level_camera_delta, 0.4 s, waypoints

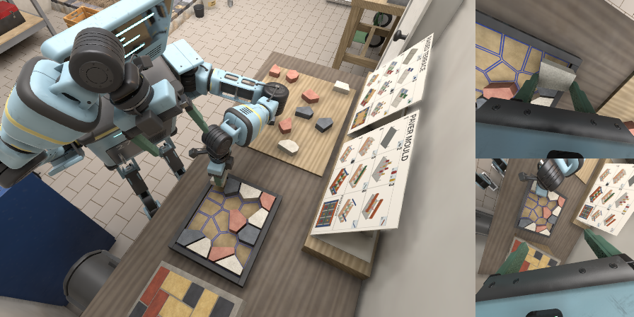R -130 431 342, 36 93 4, 90 -36 23, 110. L -69 828 487, 0 100 0, 28 0 96, 62. Base. Camera 927, -1 83 56, 100 1 0

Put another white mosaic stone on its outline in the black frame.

R500500501 L497502498500501501490 B500500500
